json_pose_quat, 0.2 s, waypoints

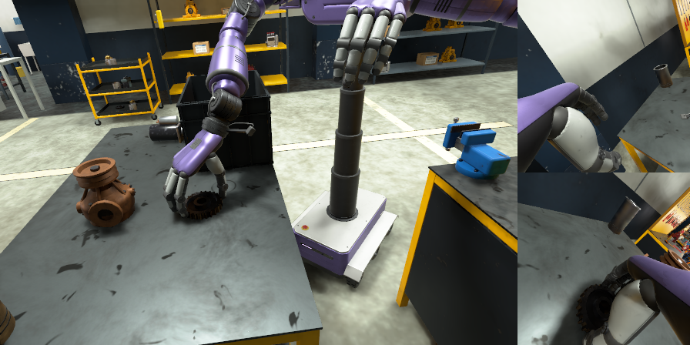R 1023 -81 949, 1 2 -100, 97 -24 1, 126, tips 26 8 218, 36 160 219, 6 161 219, -22 155 213, -49 158 191. L 762 288 1349, 38 -6 -92, -90 -27 -35, 90, tips 27 -24 218, 37 -140 219, 7 -140 220, -22 -141 213, -48 -145 192. Camera 1525 625 1539, -65 -57 -50, -63 77 -7
{"right": {"position": [1.023, -0.081, 0.949], "rotation": [0.003, -0.787, -0.617, -0.011], "gripper": 0.126, "thumb": [0.026, 0.008, 0.218], "index": [0.036, 0.160, 0.219], "middle": [0.006, 0.161, 0.219], "ring": [-0.022, 0.155, 0.213], "little": [-0.049, 0.158, 0.191]}, "left": {"position": [0.762, 0.288, 1.349], "rotation": [0.094, -0.777, 0.599, -0.173], "gripper": 0.090, "thumb": [0.027, -0.024, 0.218], "index": [0.037, -0.140, 0.219], "middle": [0.007, -0.140, 0.220], "ring": [-0.022, -0.141, 0.213], "little": [-0.048, -0.145, 0.192]}}

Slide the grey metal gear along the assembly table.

{"right": {"position": [1.021, -0.057, 0.950], "rotation": [0.006, -0.754, -0.657, -0.016], "gripper": 0.111, "thumb": [0.028, 0.042, 0.217], "index": [0.036, 0.138, 0.220], "middle": [0.007, 0.148, 0.218], "ring": [-0.022, 0.150, 0.213], "little": [-0.049, 0.157, 0.191]}, "left": {"position": [0.761, 0.288, 1.349], "gripper": 0.089, "little": [-0.048, -0.144, 0.191]}}
